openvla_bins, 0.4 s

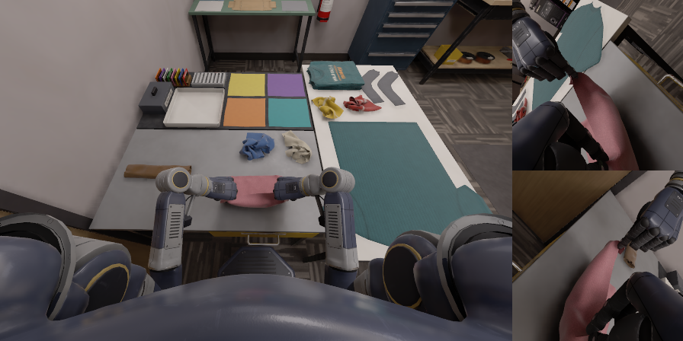R 96 99 652, 0 28 96, -100 0 0, 0, tips 10 41 124, 18 49 125, 6 45 62, -10 43 56, -22 42 51. L -101 98 652, 0 27 96, -100 0 0, 0, tips 12 -41 124, 17 -50 125, 6 -45 63, -10 -43 56, -22 -42 51. Base. Head 0 60. Camera 1530, 0 -50 -87

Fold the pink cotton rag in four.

126 118 147 121 129 129 0 128 128 128 128 128 128 128 128 128 128 128 128 128 128 128 123 118 147 121 129 128 0 128 128 128 128 128 128 128 128 128 128 128 128 128 128 128 128 128 128 128 128
